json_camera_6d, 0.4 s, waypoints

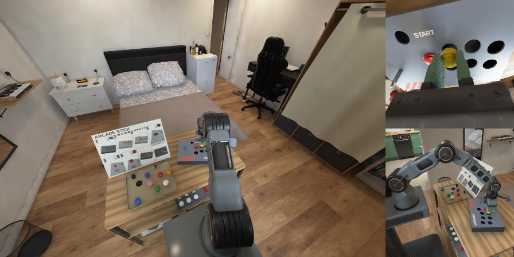R 69 105 957, 0 74 67, 100 -2 2, 23. Base. Camera 817, 0 -74 -67
{"arm": {"position": [0.069, 0.105, 0.957], "rotation": [-0.025, -0.669, 0.743, 1.000, -0.019, 0.017], "gripper": 0.023}, "base": [0.000, 0.000, 0.000]}

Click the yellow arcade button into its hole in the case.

{"arm": {"position": [0.069, 0.117, 0.969], "rotation": [-0.025, -0.669, 0.743, 1.000, -0.018, 0.017], "gripper": 0.000}, "base": [0.000, 0.000, -0.001]}
